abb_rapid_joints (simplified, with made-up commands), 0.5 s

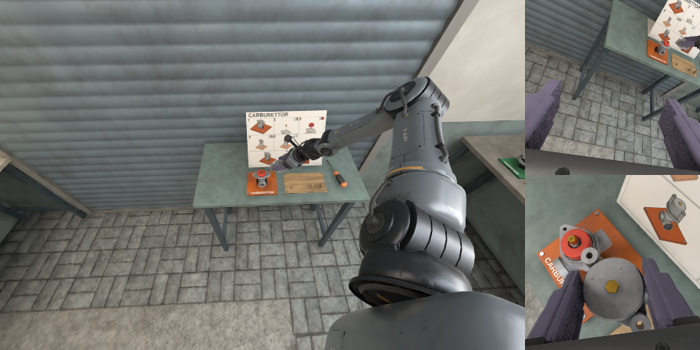R joints 18 99 -75 92 9 5 -85, 378 -667 153, 65 -3 -76, -4 -100 1, 55. L joints 75 65 -53 97 -66 33 -100, 546 244 498, 24 -82 -53, -85 -44 30, 94. Torso joints 614. Base. Head -65 52. Camera 191 -68 861, 26 -56 -79, -91 -42 0
T_ROB_R: MoveAbsJ [17.9,99.1,-75.4,91.7,8.5,5.1,-85.2], v10, fine, tool0;
T_ROB_R: g_MoveTo 55.1;
T_ROB_L: MoveAbsJ [74.8,65.1,-53.4,96.5,-65.8,33.4,-99.6], v10, fine, tool0;
T_ROB_L: g_MoveTo 94.0;
Set_torso [614.2];
Set_base [0.0,0.0,0.0];
Set_head [-65.3,52.0];

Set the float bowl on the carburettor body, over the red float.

T_ROB_R: MoveAbsJ [22.1,91.8,-65.7,90.8,-5.6,0.2,-88.2], v200, fine, tool0;
T_ROB_R: g_MoveTo 50.3;
T_ROB_L: MoveAbsJ [74.8,65.1,-53.4,96.5,-65.7,33.4,-99.6], v10, fine, tool0;
Set_base [0.1,0.1,0.0];
Set_head [-65.2,52.0];
